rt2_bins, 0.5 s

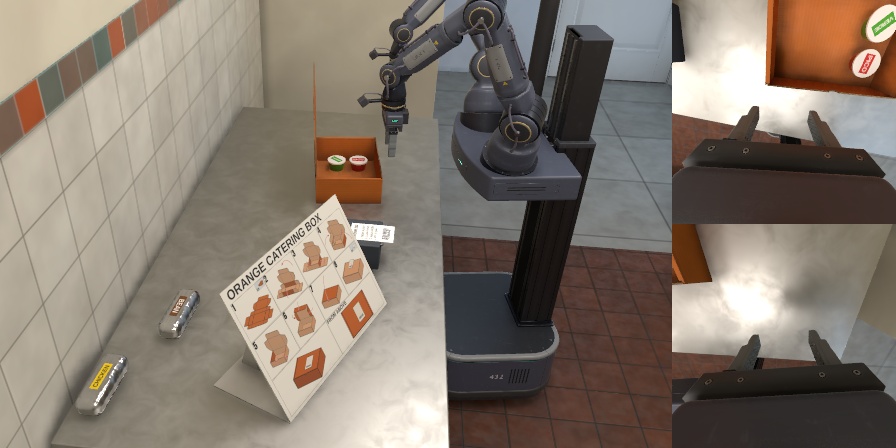R 331 -309 162, 0 0 -100, 0 -100 0, 70. L 402 93 173, 0 0 -100, -1 -100 0, 70. Base. Camera 661 1820 1046, -5 -83 -55, -100 5 2

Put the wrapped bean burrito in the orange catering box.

0 128 129 128 128 128 128 93 128 129 128 128 128 128 92 143 200 108
